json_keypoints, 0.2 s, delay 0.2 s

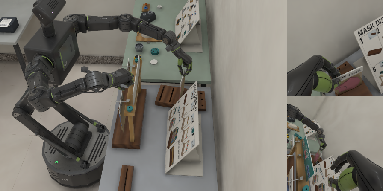R 543 -302 470, 17 30 -94, 47 81 34, 20, tips 15 29 125, 24 64 126, 7 64 125, -10 40 66, -22 39 60. L 733 140 199, 0 -31 -95, -100 -1 0, 0, tips 15 -39 124, 24 -53 126, 7 -54 125, -10 -40 65, -21 -39 59. Base. Camera 943 -1341 1508, -21 68 -71, 96 26 -4
{"right": {"points": [522.8, -337.2, 582.5, 533.3, -317.8, 462.9, 552.2, -285.3, 476.5], "thumb": [15.0, 29.1, 124.5], "index": [23.5, 64.2, 125.7], "middle": [6.5, 64.1, 125.3], "ring": [-9.8, 40.2, 65.8], "little": [-21.5, 38.6, 59.9]}, "left": {"points": [733.1, 176.9, 312.8, 723.4, 139.5, 198.7, 743.4, 139.6, 198.7], "thumb": [15.3, -38.9, 124.5], "index": [23.8, -53.0, 125.6], "middle": [6.5, -53.6, 125.0], "ring": [-10.0, -40.1, 65.0], "little": [-21.4, -39.1, 58.6]}, "base": [0.0, 0.0, 0.000]}

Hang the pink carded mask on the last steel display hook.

{"right": {"points": [522.4, -337.4, 582.7, 532.8, -318.1, 463.0, 552.0, -285.3, 476.8], "thumb": [14.9, 29.2, 124.5], "middle": [6.6, 64.0, 125.4], "ring": [-9.8, 40.2, 65.7], "little": [-21.1, 39.1, 59.4]}, "left": {"points": [733.3, 177.3, 342.5, 723.7, 139.9, 228.5, 743.7, 140.0, 228.5], "thumb": [16.3, -50.9, 120.2], "index": [22.7, -46.7, 123.0], "middle": [5.4, -47.5, 122.9], "ring": [-10.0, -40.0, 60.9], "little": [-20.6, -39.8, 54.7]}, "base": [0.0, -0.1, 0.000]}
